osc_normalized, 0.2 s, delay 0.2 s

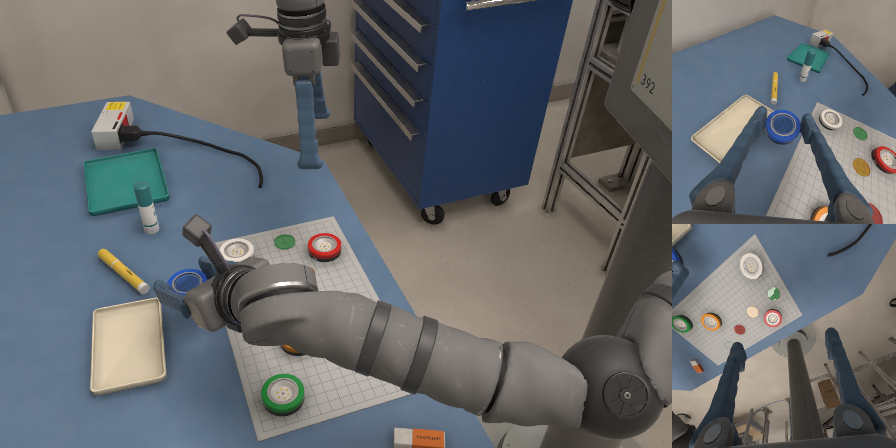R 581 -84 199, -7 2 -100, -17 -98 0, 124. L 769 92 91, 51 -70 -50, -81 -59 0, 53. Camera 631 710 692, -8 -76 -64, -99 10 0

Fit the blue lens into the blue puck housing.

[0.000, 0.000, 0.000, 0.000, 0.000, 0.000, -1.00, 0.144, 0.039, -0.021, -0.003, 0.004, 0.209, 0.30]
